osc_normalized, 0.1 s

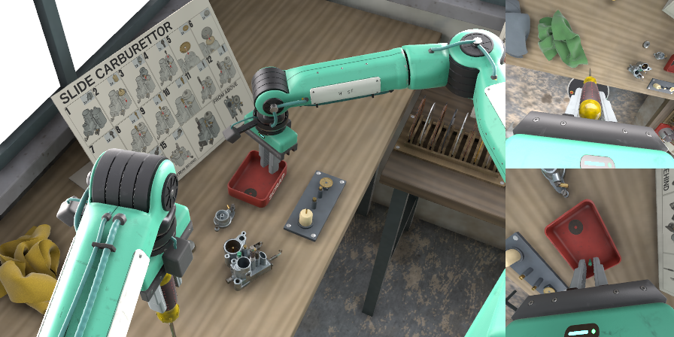R 656 -284 34, 0 0 -100, 99 -17 0, 14. L 483 180 333, -5 -1 -100, 24 -97 0, 31. Base. Camera 139 433 1053, 40 -51 -76, -79 -61 -1

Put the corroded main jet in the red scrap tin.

[0.001, -0.002, 0.047, 0.000, 0.000, 0.000, 0.62, 0.000, 0.000, 0.000, 0.000, 0.000, 0.000, 1.00, 0.000, 0.000, 0.000]
